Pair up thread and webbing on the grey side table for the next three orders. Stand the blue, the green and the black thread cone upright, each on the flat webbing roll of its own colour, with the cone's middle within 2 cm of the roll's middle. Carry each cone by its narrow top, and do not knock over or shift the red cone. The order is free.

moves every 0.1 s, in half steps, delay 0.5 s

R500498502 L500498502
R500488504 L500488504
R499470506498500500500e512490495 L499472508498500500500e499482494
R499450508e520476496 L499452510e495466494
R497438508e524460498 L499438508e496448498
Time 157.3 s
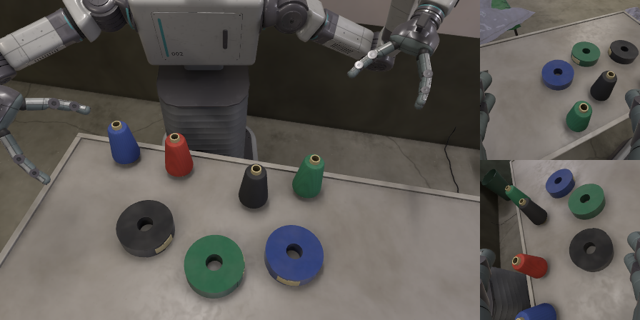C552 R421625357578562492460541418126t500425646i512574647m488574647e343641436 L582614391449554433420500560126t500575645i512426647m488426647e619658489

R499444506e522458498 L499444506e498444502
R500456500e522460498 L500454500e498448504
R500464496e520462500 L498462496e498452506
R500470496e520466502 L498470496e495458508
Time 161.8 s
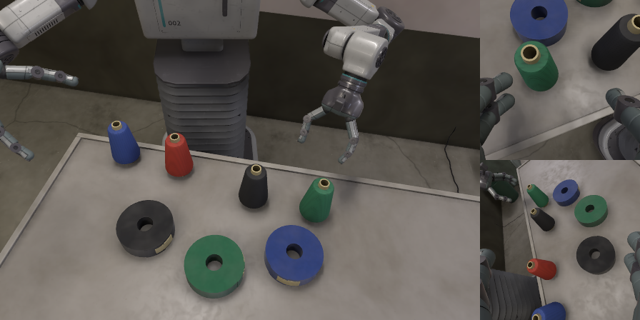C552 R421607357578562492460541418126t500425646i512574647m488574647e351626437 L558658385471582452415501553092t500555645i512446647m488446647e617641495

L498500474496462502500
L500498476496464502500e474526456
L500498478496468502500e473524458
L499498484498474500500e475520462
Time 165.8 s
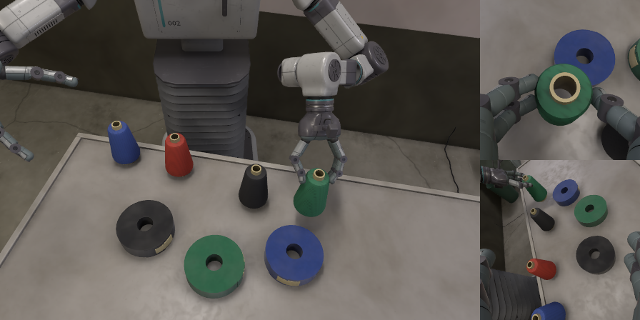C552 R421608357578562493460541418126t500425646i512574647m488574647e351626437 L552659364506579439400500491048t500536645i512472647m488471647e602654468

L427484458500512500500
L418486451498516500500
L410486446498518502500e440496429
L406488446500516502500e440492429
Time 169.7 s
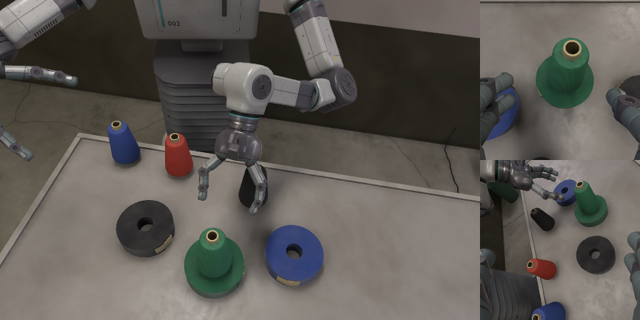C552 R421607357578562493460541418126t500425646i512574647m488574647e350626437 L502651345485579440403500524092t500555646i512447647m488446647e572653435

L529524559
L519522538500498500500
L509512517
hold
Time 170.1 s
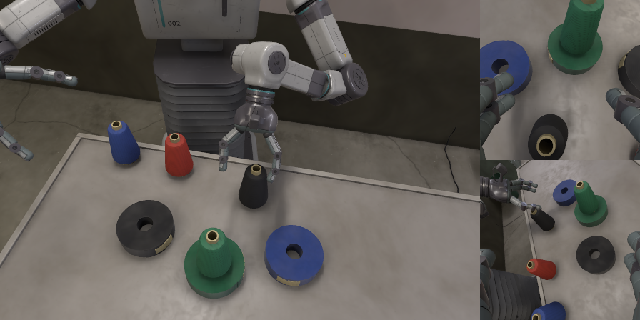C552 R421607357578562492460541418126t500425646i512574647m488574647e350626437 L512653366487579440402500521092t500555646i512447647m488446647e585658449

hold
hold
L500522496t500494500i500503500m500504500
L499548492t500489500i500509500m500510500e504504518
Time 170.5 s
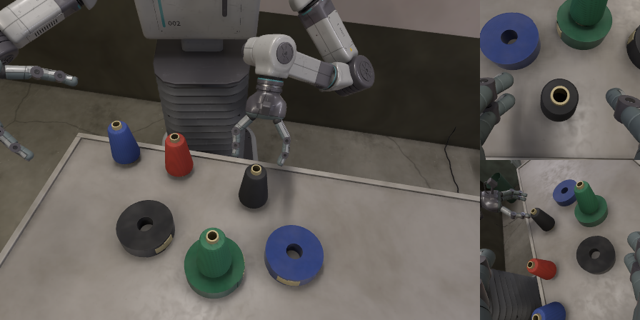C552 R421607357578562492460541418126t500425646i512574647m488574647e351626437 L518658379488579440402500520092t500555646i512447647m488446647e593661461

L499558494t500488500i500510500m500511500e506506523
L500550496i500510500m500511500
L502540498t500495500i500511500m500511500
L500526500t500497500i500511500m500512500
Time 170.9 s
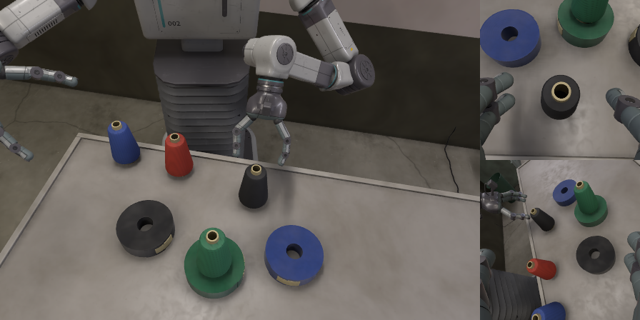C552 R421608357578562493460541418126t500425646i512574647m488574647e351626437 L518659380489579440402501519092t500555646i512447647m488446647e593661462

L500512502t500495500i500512500m500512500
Lt500492500i500512500m500512500
Lt500488500i500506500m500506500
Lt500499500i500506500m500499500
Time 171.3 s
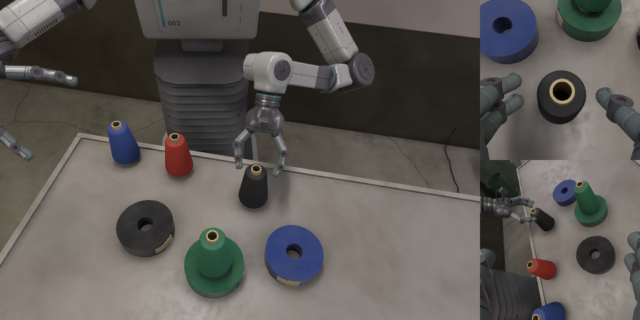C552 R421607357578562492460541418126t500425646i512574647m488574647e351626437 L518670378489579440402501519071t500544646i512456647m488457647e594662467

Lt500496499i500503499m500506499
Lt500491498i500508497m500512497
L502494500t500485496i500511496m500515496
L498480500t500485497i500510497m500513497
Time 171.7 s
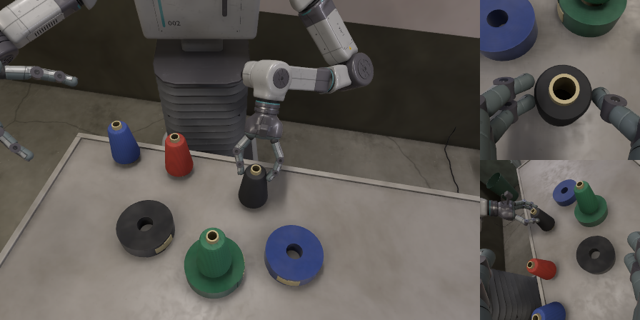C552 R421607357578562492460541418126t500425646i512574647m488574647e351626437 L518674378489579440402501519053t500539646i512469647m488469647e594663468

L494464499500502500500t500484497i500510498m500513497
L478448494500504500500
L467442489500506500500e470494445
L457450488500506500500e465494443
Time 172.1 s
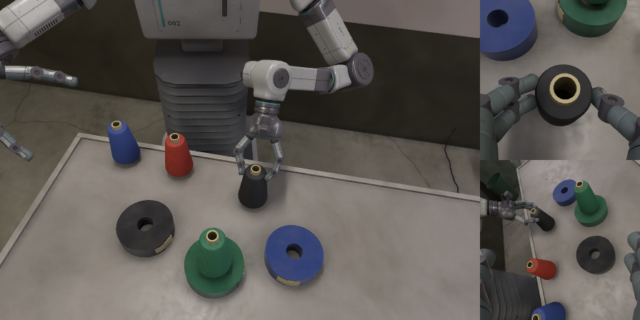C552 R421607357578562492460541418126t500425646i512574647m488574647e351626437 L518674378489579440402501519049t500537646i512472647m488471647e594663468

L461468489500506500500
L476484494
L492492499
hold
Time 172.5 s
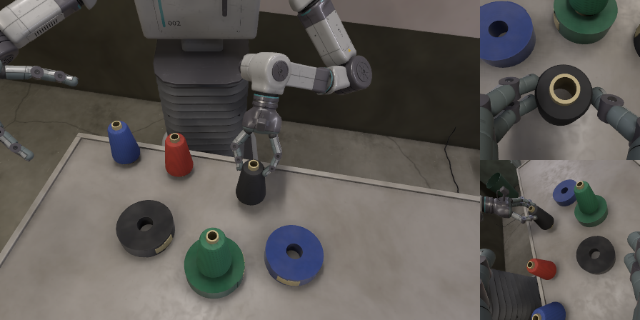C552 R421607357578562492460541418126t500425646i512574647m488574647e351626437 L515666376488579440402501521048t500537645i512473647m488471647e592663464

hold
L484490495500504502500
L463486487500506500500
L442484479500510500500
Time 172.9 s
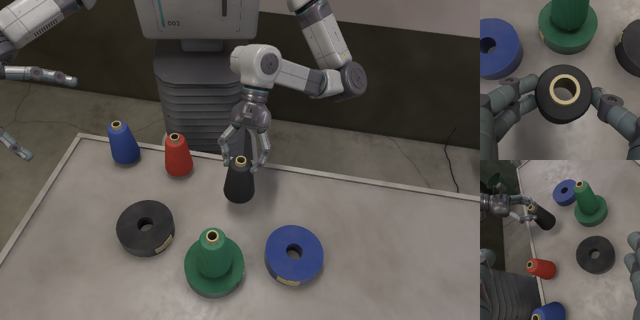C552 R421608357578562493460541418126t500425646i512574647m488574647e351626437 L508661374486580441403501524048t500537645i512473647m488471647e586662455

L428482476500512500500
L418482473498514500500e440488445
L412482471498514500500e438484445
L408486468500514502500e434482448
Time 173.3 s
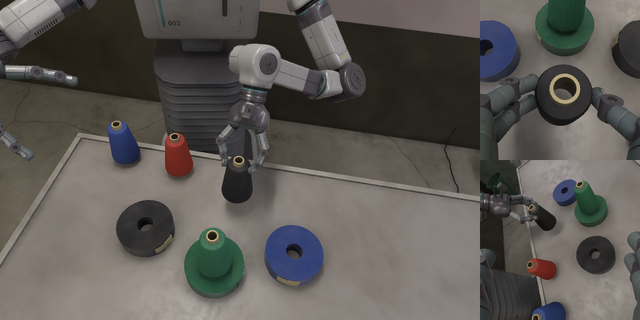C552 R421607357578562492460541418126t500425646i512574647m488574647e351626437 L506660373484579441403500526048t500537645i512473647m488471647e585662454

L407486466500514502500e430482452
L407488466500516502500e431478458
L410490468500514500500e435478462
L416494471498514500500e438478469
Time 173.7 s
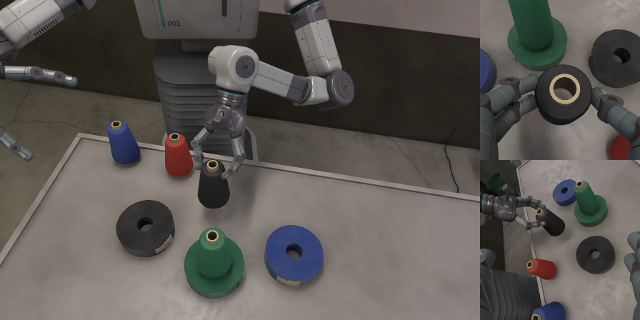C552 R421608357578562493460541418126t500425646i512574647m488574647e351626437 L490657367480579443406501534048t500537645i512473647m488471647e574661444

L424502474498512502500e444482475
L436510479498512502500e453486484
L451518484500508502500e465492491
L467524489500506502500
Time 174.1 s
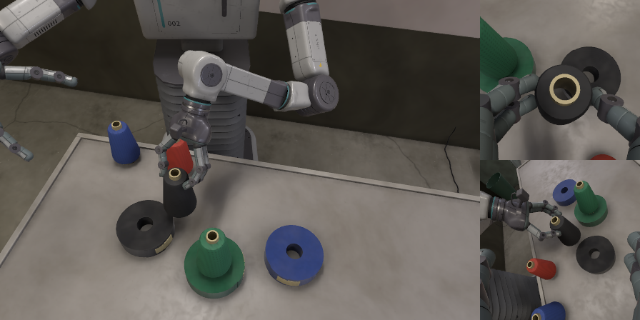C552 R421607357578562493460541418126t500425646i512574647m488574647e351626437 L470656359474580446410500544048t500537645i512473647m488471647e559657434

L482526494
L492524499498502500500
L498516502
L502506502
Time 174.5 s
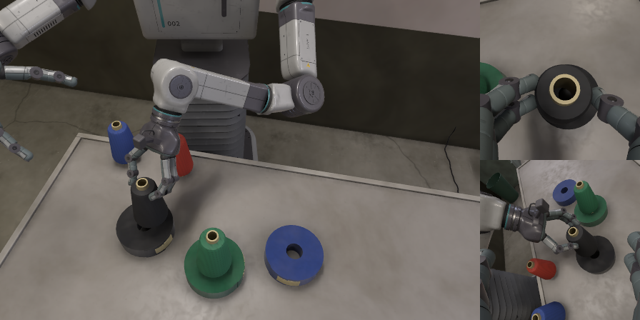C552 R421608357578562493460541418126t500425646i512574647m488574647e351626437 L454658353469580448414501552048t500537645i512473647m488471647e548653428

L504502502
hold
hold
L502500502502500500500t500492499i500505499m500507499
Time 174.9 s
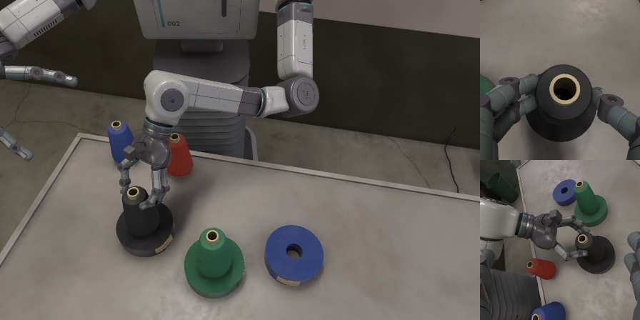C552 R421608357578562493460541418126t500425646i512574647m488574647e351626437 L450663352468579448415501553048t500537645i512473647m488471647e544654428

Lt500499500i500501500m500501500
Lt500501500i500499500m500499500
Lt500501500i500498500m500498500
Lt500502500i500497500m500498500
Lt500502500i500497500m500497500
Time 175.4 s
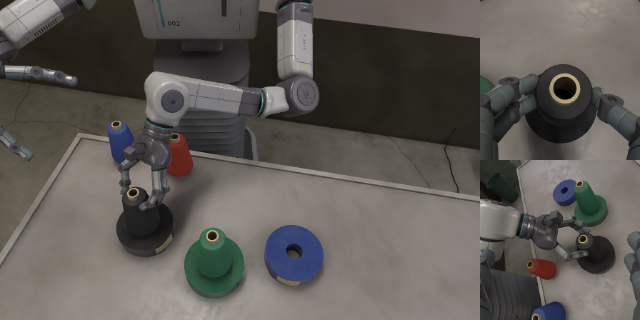C552 R421607357578562492460541418126t500425646i512574647m488574647e351626437 L450664352468579448415501553048t500537645i512473647m488471647e544654429

Lt500509500i500488500m500489500
Lt500513500i500483500m500484500
Lt500516500i500480500m500481500
L504494502i500484500m500485500
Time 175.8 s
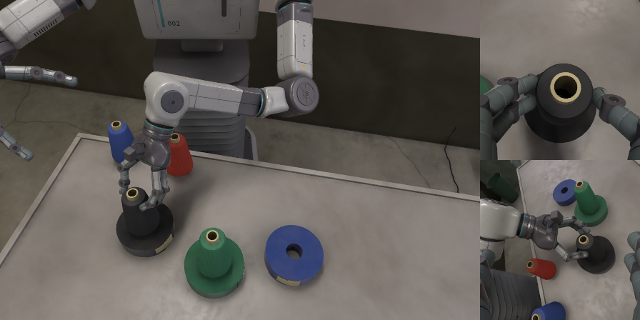C552 R421608357578562493460541418126t500425646i512574647m488574647e351626437 L450664352468579449416500553052t500539646i512471647m488469647e544654429

Lt500505500
Lt500500499m500496499
Lt500499500
hold
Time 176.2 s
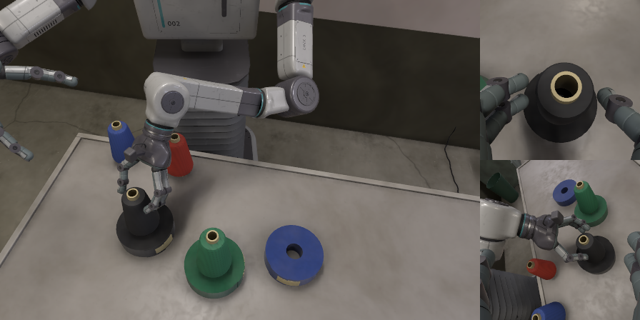C552 R421607357578562493460541418126t500425646i512574647m488574647e351626437 L450664352468580449415500553074t500549646i512458647m488458647e544655429

L500486504
L499464506
L494446520500504500500
L489436539500508500500e493480487
L479446564500512500500e495488492
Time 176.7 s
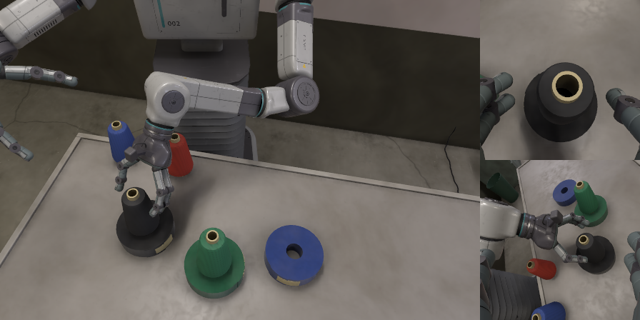C552 R421607357578562492460541418126t500425646i512574647m488574647e351626437 L450664352468580449415500553092t500555645i512446647m488446647e545654429

L471466586498514500500e494504501
L466488597500516500500e493516511
L466496599500518500500e493518515
L463504603500520500500e491520515
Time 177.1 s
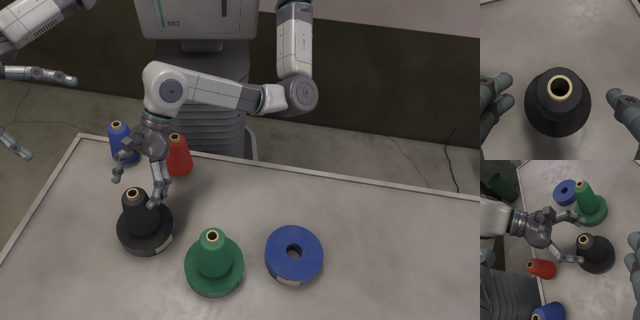C552 R421608357578562493460541418126t500425646i512574647m488574647e351626437 L449657354467580449416500555093t500555646i512446647m488446646e543653427

L465508603500518500500e489522515
L465510601500518500500e487520515
L466508597500518502500e485518517
L466512595502516500500e485518517
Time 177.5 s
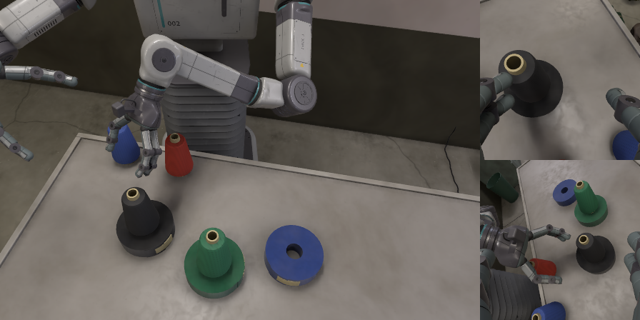C552 R421607357578562493460541418126t500425646i512574647m488574647e351626437 L442651372462579452423501563093t500555646i512446647m488446646e542653428

L468514592500516500500e483516515
L474518576500514500500e489514513
L481524557500510500500e497514514
L489518535500506500500e501510510
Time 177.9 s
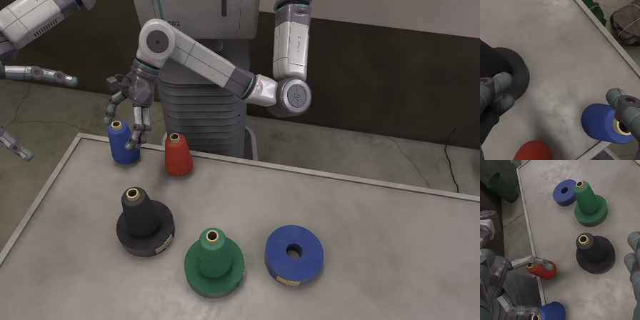C552 R421607357578562493460541418126t500425646i512574647m488574647e351626437 L434653393456579457432501573093t500555646i512446647m488446646e540657431

L497508516
L502502504
hold
hold
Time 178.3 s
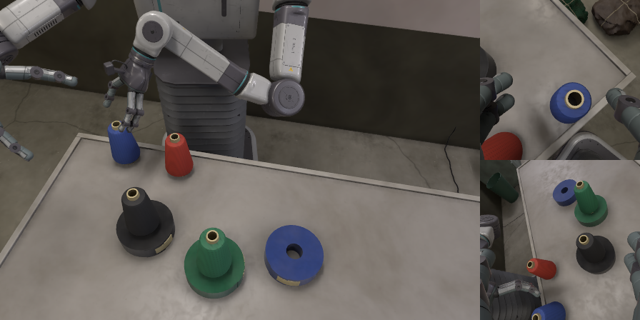C552 R421608357578562493460541418126t500425646i512574647m488574647e351626437 L427657410451579463440501580093t500555646i512446647m488446646e537661434

hold
L498522500t500497500i500501500m500504501
L496548498t500491500i500507500m500509501
L498556498t500488500i500511500m500512500
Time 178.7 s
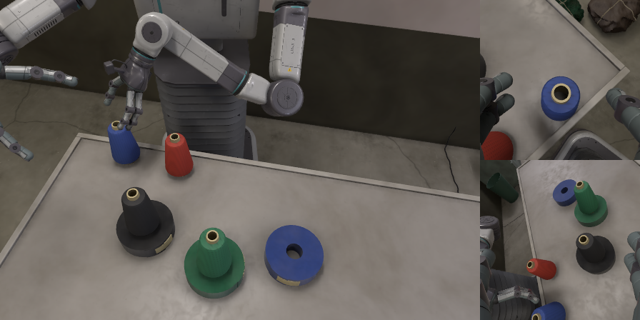C552 R421608357578562493460541418126t500425646i512574647m488574647e351626437 L426659413451579463441501581093t500555646i512446647m488446646e537662436

L498552500i500511500m500511500e519512512
L500538500t500494500i500511500m500511500
L502524502t500496500i500511500m500512500
L502510502t500496500i500512500m500512500
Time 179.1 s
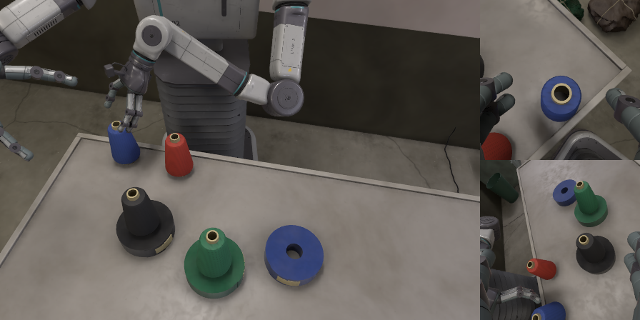C552 R421607357578562492460541418126t500425646i512574647m488574647e351626437 L426663413451579464441501581090t500554646i512446647m488447647e537663436

Lt500494500i500512500m500512500
Lt500489500i500511500m500505500
Lt500488500i500506500m500505500
Lt500498499i500502499m500503499
